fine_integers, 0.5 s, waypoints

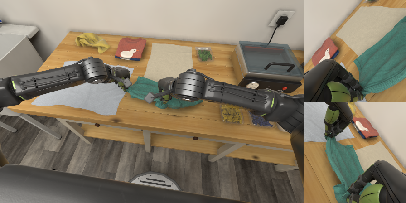R 433 9 950, 0 -1 -100, 89 46 0, 0, tips 16 39 125, 22 52 126, 9 52 126, -13 47 121, -28 49 109. L 496 193 918, 1 2 -100, -96 27 0, 0, tips 16 -42 125, 21 -54 127, 4 -46 125, -12 -47 122, -28 -49 110. Base. Head 8 56. Camera 106 11 1427, 55 8 -83, 14 -99 0
43346,887,95011,16340,26787,-112,0,1608,3884,12537,2168,5181,12612,860,5222,12578,-1259,4697,12145,-2803,4918,10929,49567,19291,91850,-18893,24808,185,0,1582,-4205,12527,2098,-5449,12662,390,-4583,12497,-1231,-4697,12188,-2799,-4869,10952,0,0,0,1405,9765

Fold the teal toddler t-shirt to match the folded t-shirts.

43824,-1065,98211,16301,26797,-116,0,2116,8482,9767,1834,2567,11271,463,3863,11825,-1251,4708,12111,-2753,4943,10927,49313,19659,93450,-18324,25602,-140,0,2144,-8718,9701,1900,-2720,11277,525,-3420,11808,-1230,-4768,12186,-2788,-4908,10950,-3,28,1,1386,9765
